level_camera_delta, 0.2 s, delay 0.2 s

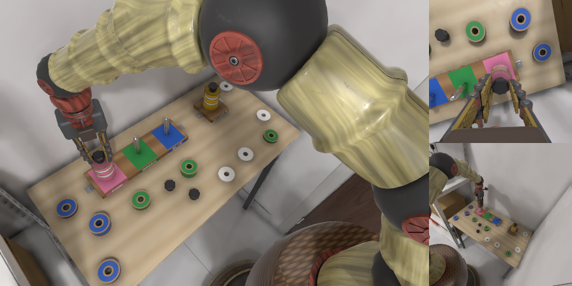R -234 661 385, 0 100 -1, -89 0 -47, 32. Base. Camera 793, 10 82 56, 99 -12 0

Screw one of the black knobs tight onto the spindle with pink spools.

R498501500501605499489 B500500500
